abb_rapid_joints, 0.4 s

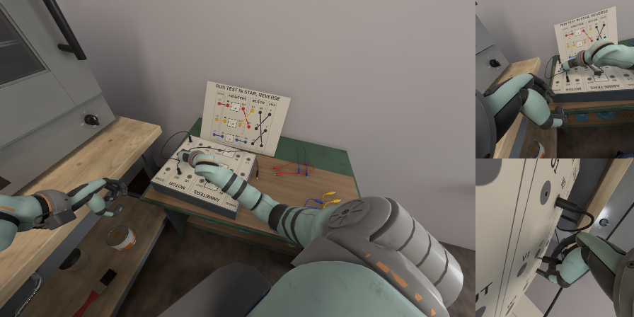R joints 27 16 -17 99 8 -54 -29, 617 -189 110, 73 -50 -47, 57 82 0, 2, tips 14 28 90, 17 48 92, 6 38 52. L joints 46 42 -29 126 85 -91 79, 430 48 225, -20 -43 -88, -91 42 0, 11, tips 14 -22 90, 14 -57 92, 6 -36 62. Torso joints 218. Base. Head -36 41. Camera 142 -48 614, 50 -44 -75, -57 -81 9
T_ROB_R: MoveAbsJ [26.7,16.5,-16.7,99.0,7.9,-54.1,-29.4], vmax, fine, tool0;
T_ROB_R: g_MoveTo 1.9;
T_ROB_R: Set_thumb [13.5,28.4,90.2];
T_ROB_R: Set_index [17.3,47.6,92.2];
T_ROB_R: Set_middle [5.6,38.2,52.5];
T_ROB_L: MoveAbsJ [45.5,42.0,-29.3,126.3,84.7,-90.6,78.9], vmax, fine, tool0;
T_ROB_L: g_MoveTo 11.4;
T_ROB_L: Set_thumb [14.1,-22.5,90.3];
T_ROB_L: Set_index [14.3,-56.5,91.5];
T_ROB_L: Set_middle [5.5,-36.5,62.5];
Set_torso [217.9];
Set_base [0.0,0.0,0.0];
Set_head [-35.5,41.2];

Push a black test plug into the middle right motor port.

T_ROB_R: MoveAbsJ [26.8,16.6,-16.6,99.1,8.2,-54.6,-29.4], vmax, fine, tool0;
T_ROB_R: g_MoveTo 0.0;
T_ROB_R: Set_thumb [15.2,38.0,85.4];
T_ROB_R: Set_index [17.5,36.7,86.1];
T_ROB_L: MoveAbsJ [45.6,42.0,-29.3,126.2,84.7,-90.6,78.9], vmax, fine, tool0;
T_ROB_L: g_MoveTo 11.3;
T_ROB_L: Set_thumb [14.5,-22.1,90.0];
T_ROB_L: Set_index [13.9,-56.4,91.5];
T_ROB_L: Set_middle [5.5,-36.5,62.6];
Set_head [-35.5,41.1];
